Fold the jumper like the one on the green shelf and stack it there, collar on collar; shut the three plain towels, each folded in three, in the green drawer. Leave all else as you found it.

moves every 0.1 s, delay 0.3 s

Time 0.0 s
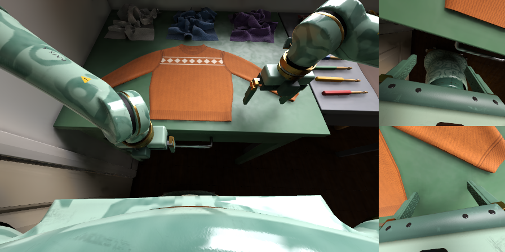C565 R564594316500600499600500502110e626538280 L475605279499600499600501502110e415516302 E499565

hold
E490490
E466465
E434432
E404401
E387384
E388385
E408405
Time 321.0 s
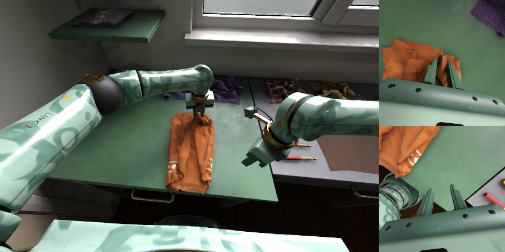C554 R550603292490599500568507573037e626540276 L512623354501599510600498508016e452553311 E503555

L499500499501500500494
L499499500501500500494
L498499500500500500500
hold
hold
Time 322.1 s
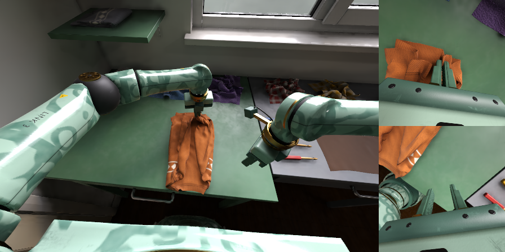C555 R550603292490599500568507573037e626540276 L511622354501599511600498508004e451552311 E503555

L496488500499496500500
L492489501499495500500
L488491502498494500500
L485492502498493500500
L483494501498493500500
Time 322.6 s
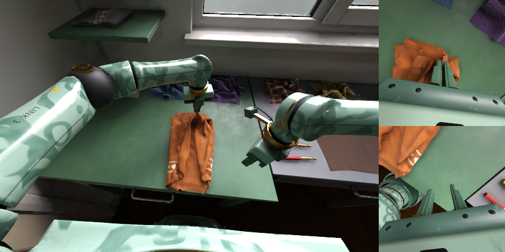C554 R550603292490599500568507573037e626540276 L510615355500600510599498514004e450548312 E503555

L484497500499494500500
L486500500499494499500
L487503498499495499500
L487506497499495500500
L488509496499495500500e490500499
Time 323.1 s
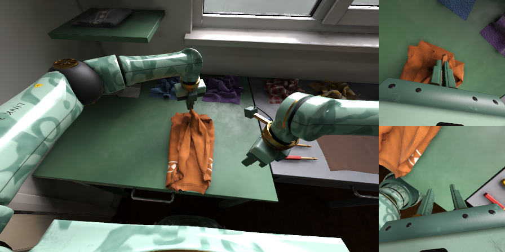C554 R550603292490599500568507573037e626540276 L502612356500600507597498526004e443546313 E503555

L489511495499495500500
L491509495499496500500
L493508496499497500500
L497504498
hold
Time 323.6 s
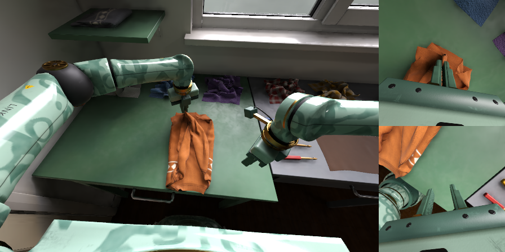C554 R550604293490599500568507573037e626540276 L496617354500600505594498535004e437547312 E503555

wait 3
L499501499
L499502499
L498504498501500500500
L498505497
L497506496
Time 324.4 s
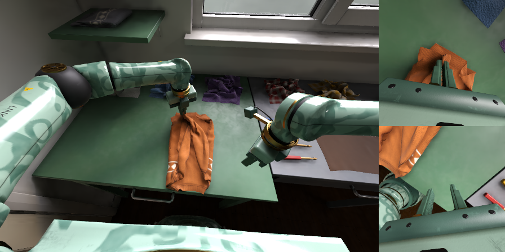C554 R550604292490599500568507573037e626540276 L494619353500600505593498537004e435548312 E503555

L498506496
L499505497
L499503498
L499501499
hold
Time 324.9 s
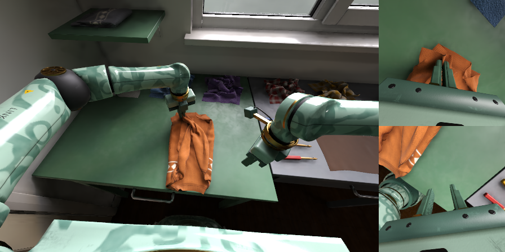C554 R550604292490599500568507573037e626540276 L493622352500600506593498537004e434549312 E503555

hold
L500499500500499500507
L500498499500499500518
hold
L500498499
hold
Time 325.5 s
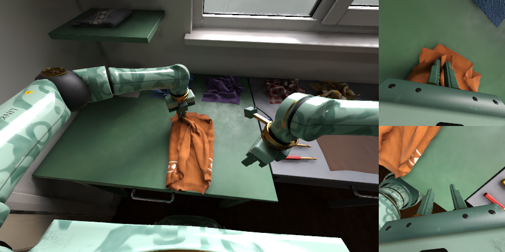C554 R550604292490599500568507573037e626540276 L493623351500600505593498538022e434550311 E503555

hold
L500499500
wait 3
L500496499
L499492499
L498487500500500499500
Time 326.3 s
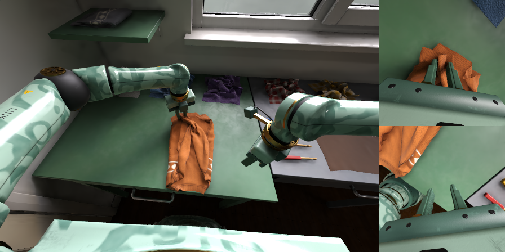C554 R550604292490599500568507573037e626540276 L493622351500600505593498538022e433550312 E503555

L498484500
L498483500
L499483499500501500500
L499486499
L499490499
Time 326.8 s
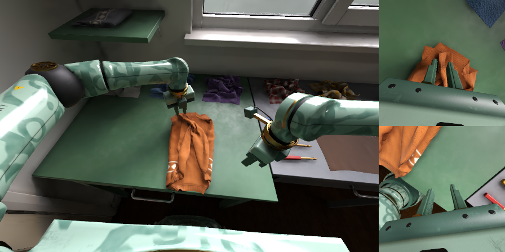C554 R550604292490599500568507573037e626540276 L492616351501600506593497538022e432547312 E503555

L499495499
hold
hold
hold
B496501500
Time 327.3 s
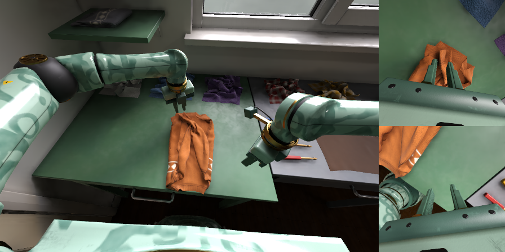C554 R550604292490599500568507573037e626540276 L492611351501600505593497537022e430543312 E503555

B484503500
B470505500
B464506500
B470505499
B483503500
hold
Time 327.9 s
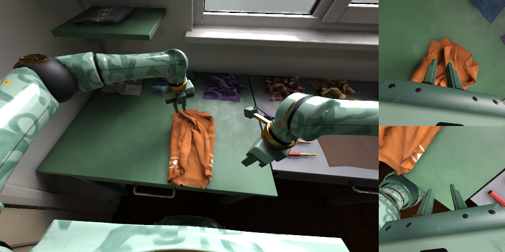C555 R550604292490599500568507573037e626540275 L492612351501600505593497537022e430543311 E503555

hold
hold
hold
R498500499500499500500 L497498496500504500503
R496500499500498500500 L494497492500508500504
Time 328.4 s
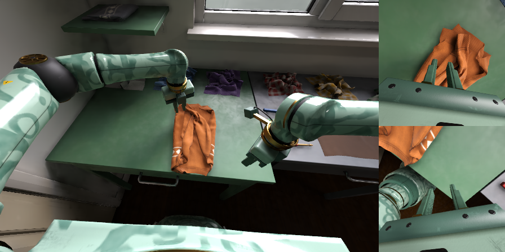C555 R550604292490599500568507573037e626540275 L492611351501600505593497537022e430543311 E503555

R494500498501496500500 L490495488501512500500
R492499498501495500500 L488493484501516500500
R491500498501495500500 L488493483500518500500
R491500498501495500500 L489495483500518501503
R492501498501494500500 L491496482500517501500
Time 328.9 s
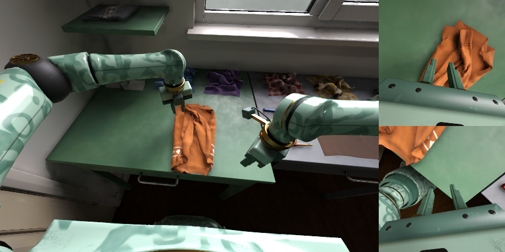C555 R549604292490599501566506575037e625540277 L490610348502600506596497526026e426543311 E503555

R491500498501494500500 L492496482500517500500
R491500498501495500500 L492496482500518500500
R491501499501495500503 L492497482500518501503
R491501499501495500500 L494497482500518501500
R491501498501495500500 L495498483500517500500
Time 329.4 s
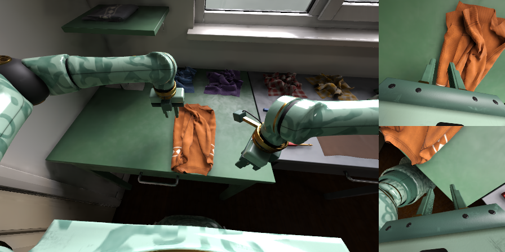C554 R544604291490599501557505582037e621541282 L484607339503600506600497494029e416542308 E503555

R491501499501494500500 L496498482500517500500
R491501499501494500500 L496499482500518501500
R492501499501495500500 L497499482500518501500
R492502499501495500500 L497499482500517500504
R491502500501495500500 L497499481500518500500
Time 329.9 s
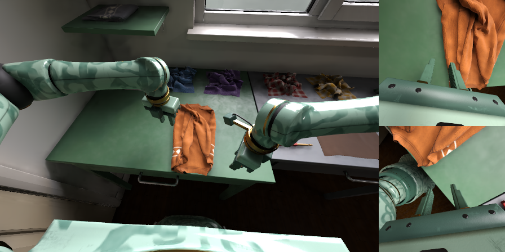C554 R540605291490599502549503587040e617542286 L481606329505600505592497461032e410543306 E503555

R490502500501494500500 L498500482500518501500
R491502499501494500500 L499500482501517500500
R491502499501493500500 L501501481501517500500
R491503499501493500500 L502502481501517500500
R491503500501493500500 L503503482501518500500
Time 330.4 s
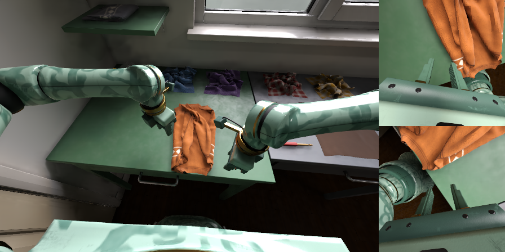C554 R535606291490599503540502592040e613543290 L480606320506600503574498433036e406544304 E503555

R491504500501493500500 L505503482501518499500
R491505500501493500500 L506504481501517499503
R491505499501493500500 L507505480501517500500
R491505499501493500500 L508506481501518500500
R491506500501493499500 L509507481501518499500
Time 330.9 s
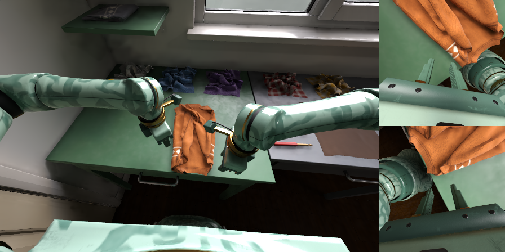C554 R530608291489599503528500596040e608545293 L481607310508600503548499412036e405547303 E503555

R491507500501493499500 L510507481502517499500
R490507500501493500500 L511508481502517500500
R491507500501494500500 L512508481501517500500e512513503
R493505500501495500500 L510506484501514500500e510512502
R495503500501496500500 L507504489500510499500
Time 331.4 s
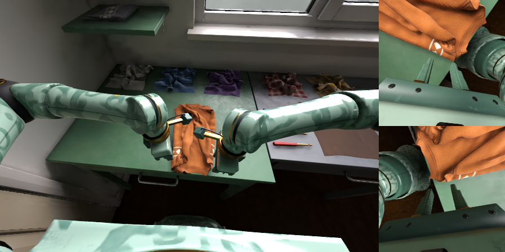C554 R525611291490599503514499599040e602548296 L486611300510599503517501402039e409551304 E503555

R497501500 L504502494500505499500
L501501498
L500500499500500500500
hold
R500500499 L500500500
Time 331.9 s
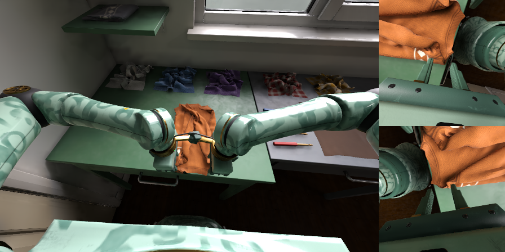C554 R522614291490599503506497600040e599550298 L490614293511599502495502400039e413556305 E503555

R500502499 L500502500500500501500
R500505500 L500505501
R500508500500499499500 L500508501500500501500
R500510499 L499510501500500501500
R500510499499500499500 L499510500500501501500
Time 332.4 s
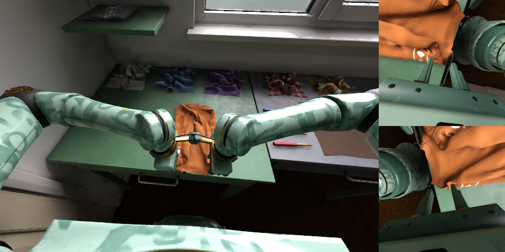C554 R522615291490599503506497600040e599551297 L490615293510599502495502400039e414557305 E503555

R500511499 L500510500
R500511500 L500511500500500501500
R500510500 L500511499
R500508500 L501508499
R500506499 L500505500
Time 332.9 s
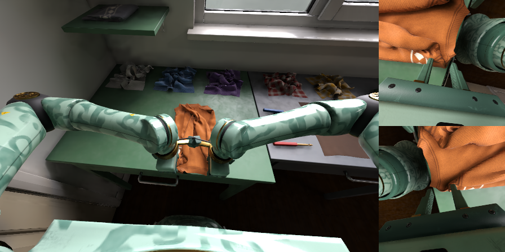C554 R522620291491600502506498600040e598554297 L490620293509600501494502400039e414560304 E503555

L500503500
R500501500500500500497
R500500500
hold
hold
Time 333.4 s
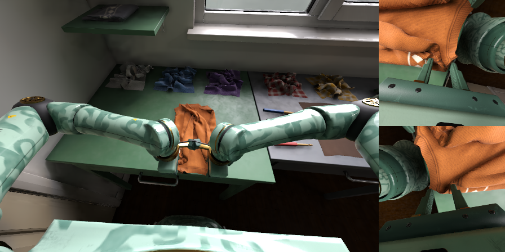C554 R522624291491600502505498600039e598557296 L490624293508600501494502400039e415563303 E503555

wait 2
R500501499500500500503 L500501500
R500502500 L500502500
R500502500 L500502499
R500502499500500500497 L500502499
R500502499 L500502500
L500502500
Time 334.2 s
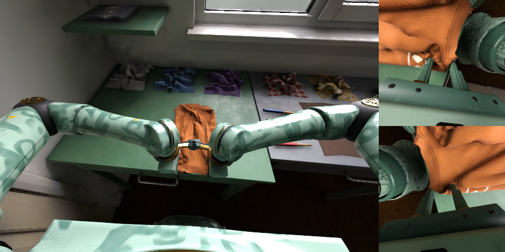C554 R521624291491600502506498600040e598558296 L490624293508600501494502400039e415563303 E503555

R500501500 L500502500
L501502500
R500501499 L501502500
R500501499500500500503
hold
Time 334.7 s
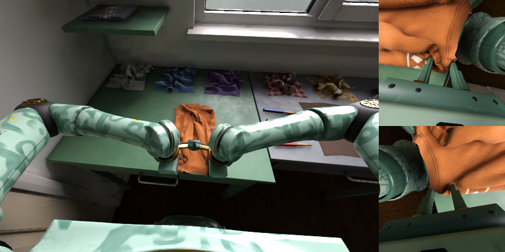C554 R521625291491600502506498600037e598558296 L490626293508600501494502400039e415564303 E503555

hold
R500500500500500500497
hold
hold
hold
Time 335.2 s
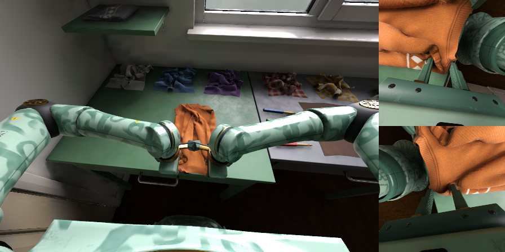C554 R521625291491600502506498600040e598558296 L490626293508600502494502400039e415564303 E503555

R500501500500500500497 L500501500500500500497
R500501501500500500496
R500501501 L500502501500500500494
R500502501500500500497
R500502501 L500501501499500500496
R500501501500500500497 L500502501
